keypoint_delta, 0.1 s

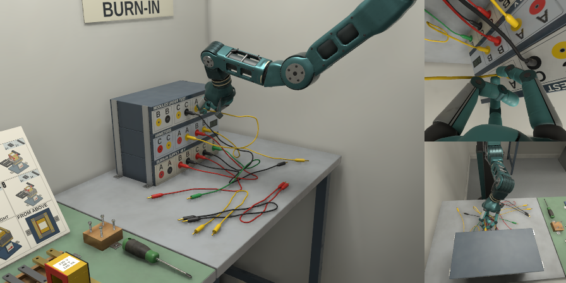R -18 382 1388, -34 70 63, -78 -58 22, 18, tips 0 30 106, 9 5 150, -10 6 150. Base. Camera 1441, 0 34 94, 100 1 0

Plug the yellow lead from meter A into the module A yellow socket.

R500500500504503499496498501t500500500i479488484m521488484 B500500500
